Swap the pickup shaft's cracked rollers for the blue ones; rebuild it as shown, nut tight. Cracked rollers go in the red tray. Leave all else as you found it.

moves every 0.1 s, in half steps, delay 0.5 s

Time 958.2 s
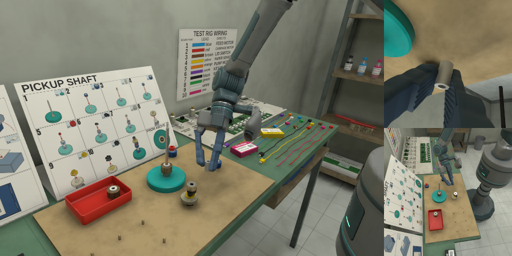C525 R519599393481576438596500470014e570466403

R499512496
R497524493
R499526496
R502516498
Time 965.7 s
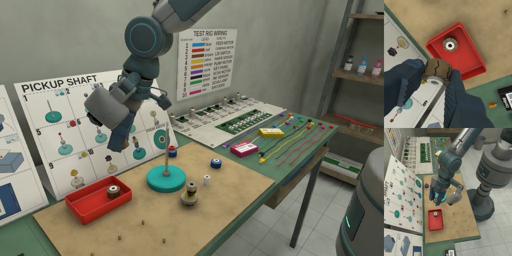C525 R461578379469595503491500400030e558461365

R467538483521538527500
R467538483522530525500
R476538487513516515500
R489530494505506507500
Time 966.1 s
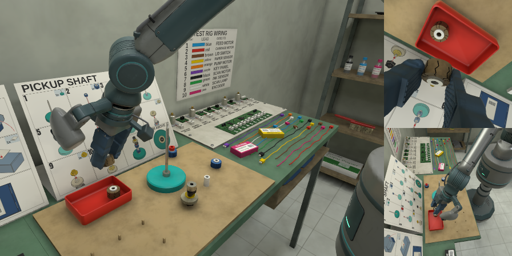C525 R453585374464590522450501414030e552468357

R498514500
hold
hold
hold
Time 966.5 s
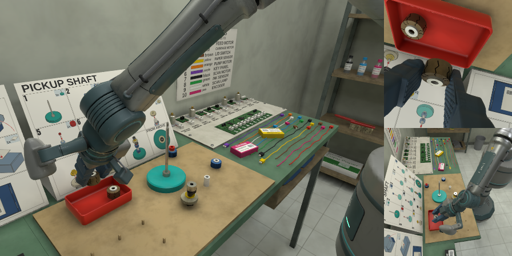C525 R446592371458580542430501429030e545480347

hold
hold
R504496503
hold
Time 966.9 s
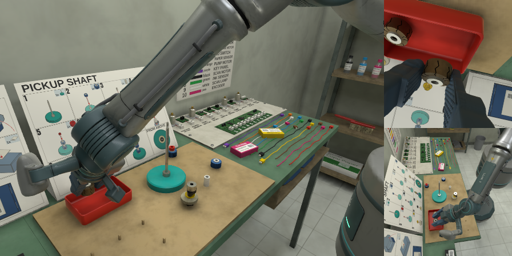C525 R443598369456576547426500432030e543485345

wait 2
R504518503
R505538503
R504542503
R502530500
R504522501
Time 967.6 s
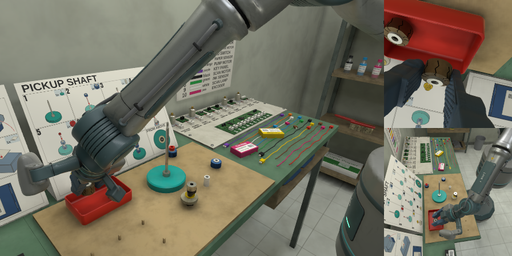C525 R443598370456577547426500432030e543485345

R502514500
hold
hold
hold
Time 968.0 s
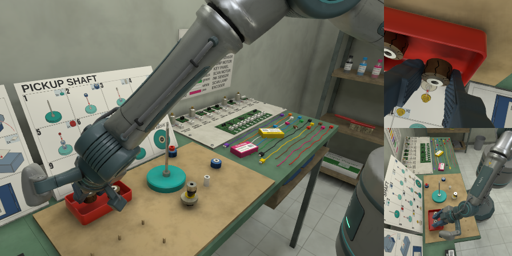C525 R443604370457577548426500433030e541489345

R504498501500500500510
R504498501500500500505
hold
hold
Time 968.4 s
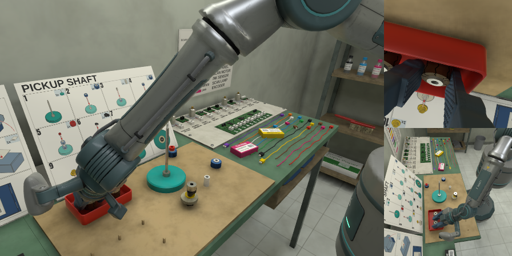C525 R443608370456576548426500433030e539492345

hold
hold
R502494500
R500490500
R500474498
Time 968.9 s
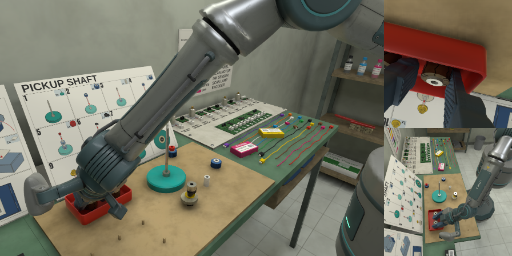C525 R443608370457577547426500432040e539492345

R502450498
R508424502496494497500
R513404505492488490500
R520404510487480483500
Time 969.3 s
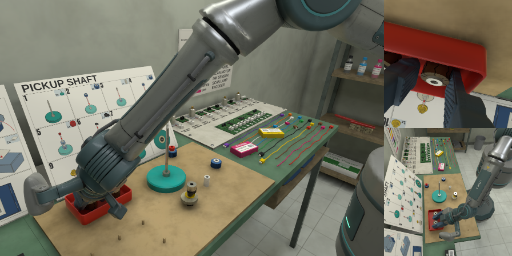C525 R443608370457577547426500432035e540492345

R529416516482470478500
R535424519480464476500
R544430525484460476500
R553436529487454475500
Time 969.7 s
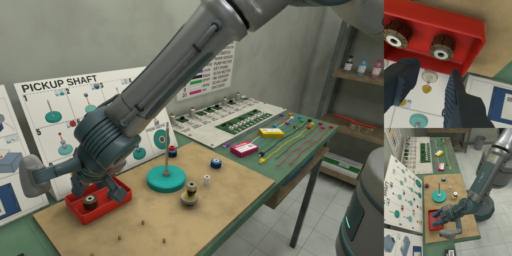C525 R443599370456577546428500431035e543485346

R563438533490448478500
R571440541493438484500
R582448547498430489504
R585460552499428496500
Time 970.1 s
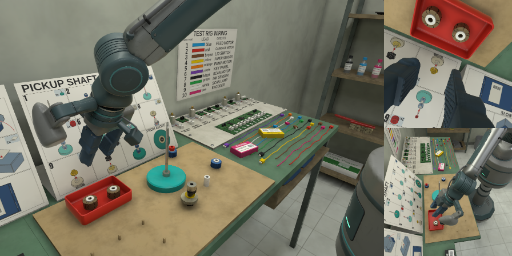C525 R450578373462589525446501416035e552468354

R585470552498428500500
R585480554500428502500
R587486552497426504500
R593496554494424507500
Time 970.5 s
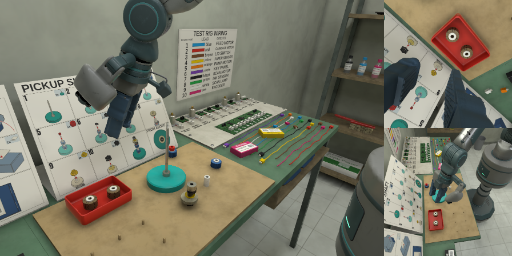C525 R464566380467594505487500401035e563456363

R597504556492422509500
R597514556490422508500
R597524554487424505500
R596534552485426505500
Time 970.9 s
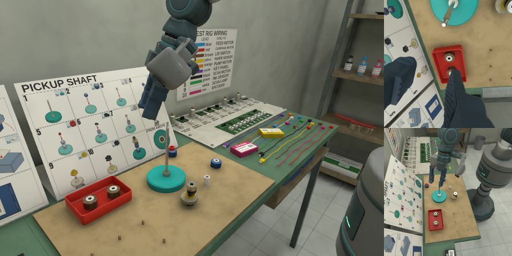C525 R482560391469594487540501409039e576447373

R592544551483430505500
R586558548481436502500
R581570543480440498500
R569580534482448496500
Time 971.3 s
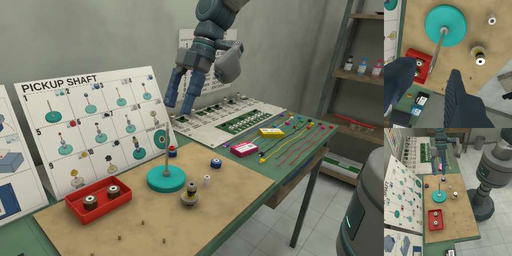C525 R502562403476590464584501446039e582445384

R558588528484456497500
R541586519491472496500
R526580511496488497500
R513564505500496498500
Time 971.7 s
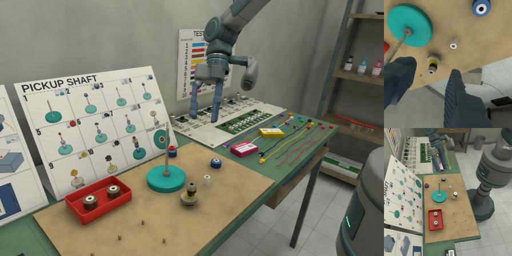C525 R519571412493584447599501488039e579455400

R506548499
R502524498502500500500
R500506498
hold
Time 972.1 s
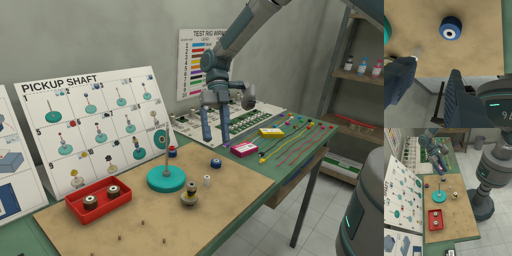C525 R531591419513577437598501521039e572472413

R500498498500500500500
hold
R500500498
R501512496
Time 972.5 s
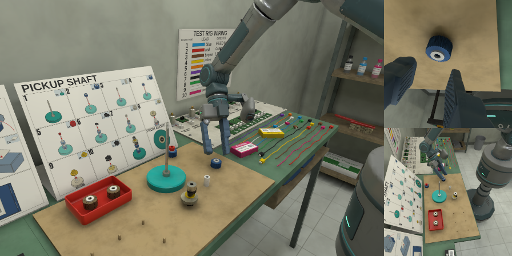C525 R533600420514577437597500522039e569480416

R499528496
R499534496
R498528498
R500520498
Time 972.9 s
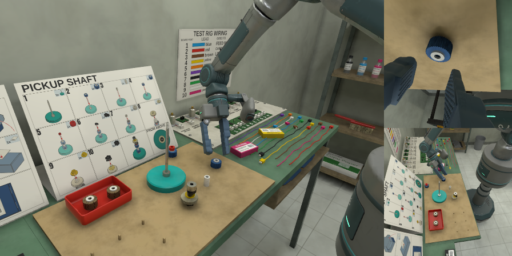C525 R533600420514576437597500522039e569480416

R500514498
R498506498
R496500497
hold
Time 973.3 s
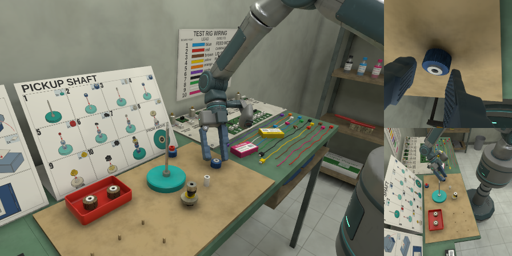C525 R532605419514576437597500522039e568484417

hold
R500498498500500500485
hold
hold
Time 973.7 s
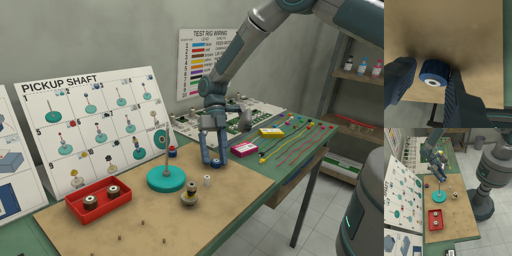C525 R532609419514576437597500522039e567486418

hold
hold
hold
hold
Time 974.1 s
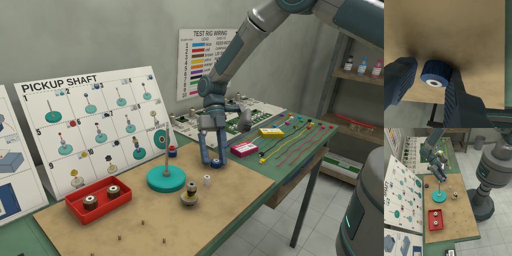C525 R531609419514576437597500522031e566487418

hold
R499496494
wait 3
R496472497
R489442492500504500500
R471418480502512500500
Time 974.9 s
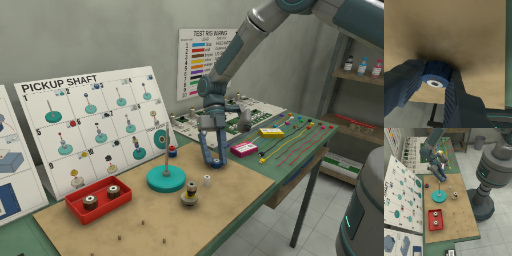C525 R531609419514576437597500522029e566487418

R453408468500522500500
R440404461500528500500
R437408459498534502500
R433410456498536502500
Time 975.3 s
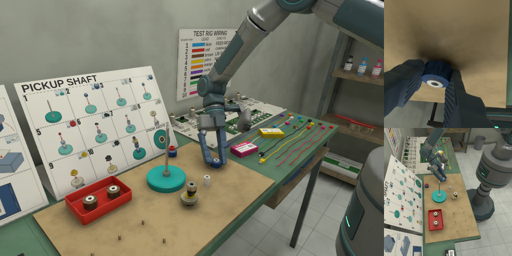C525 R531607419514576437598500522029e567485417

R431412455498536502500
R431418455498532502500
R433424458498528502500
R439438461500520502500
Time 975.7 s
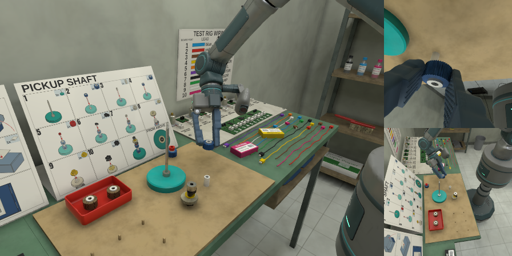C525 R523591414507577437599500510029e570472409

R449452467500514502500
R462476476
R475496483
R488502489
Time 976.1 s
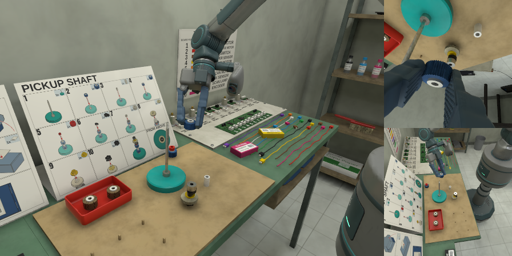C525 R506570404488577437598500481029e573460400

R499500496500500500500
hold
hold
hold
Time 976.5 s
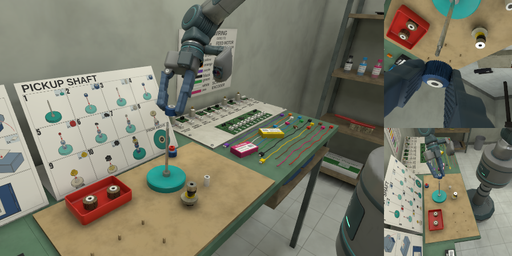C525 R495560397481577439596500471029e573457394

hold
hold
hold
R502496500
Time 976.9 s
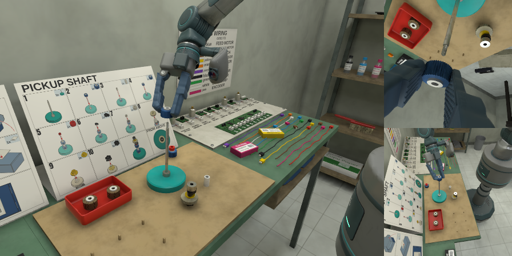C525 R493561396481577439596500471029e572458393

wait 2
R502498498
R502504498
R504512501
R504516503
R504514501
R502512498
R502512498
R502514500
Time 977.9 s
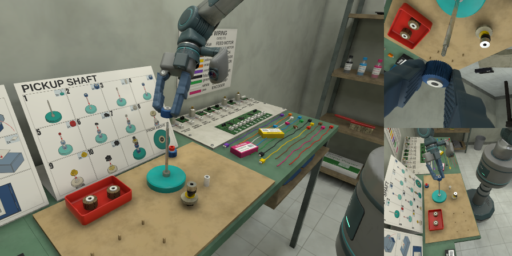C525 R493561396481577439596500471029e572458394

R502514500
R502512498
R502510498
R502506498
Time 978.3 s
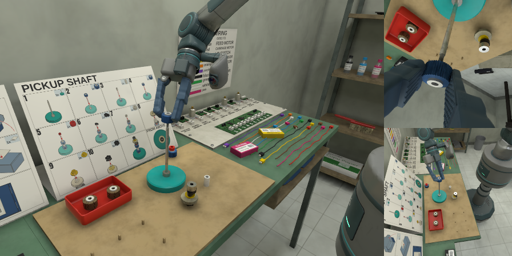C525 R493564396481577439596500471029e571459395

hold
hold
hold
R500518498
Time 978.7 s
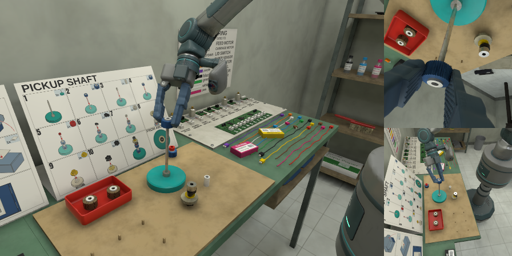C525 R493568396481577439596500471029e569461395

R500540498
R500556498
R502558498
R502560498
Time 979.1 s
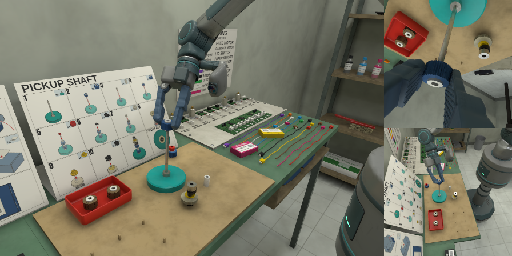C525 R493569396481577439596500471029e569461396

R502562498
R502562498
R502558498
R502550498
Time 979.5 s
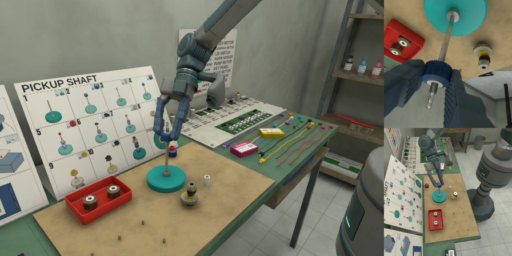C525 R493579396481577438596500471029e566466397

R502540498
R502528498
R502516498
R502506498
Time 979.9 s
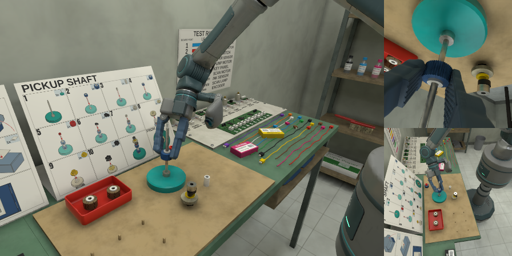C525 R493593396481577438596500471029e561474400

hold
hold
R502498498500500500510
R502498498500500500506
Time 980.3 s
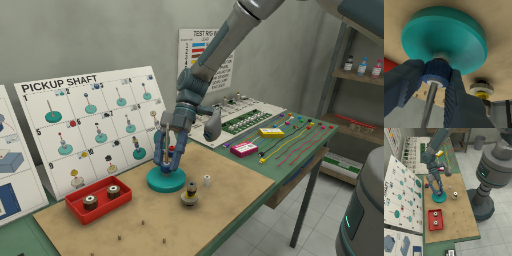C525 R493601396481577439596500471029e558480402

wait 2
R502498500
R503496505
R509492518
R513486535
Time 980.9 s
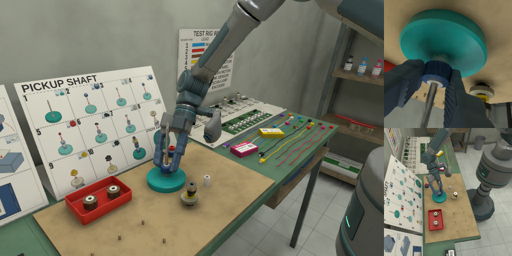C525 R493602396481577439596500471032e558480402

R516484544
R516484542
R523486525
R536486505
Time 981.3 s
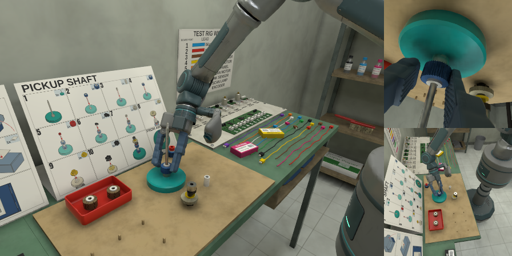C525 R493602397481577439596500471035e558480403

R553486480500500500496
R569488461
R575492452
R569496453
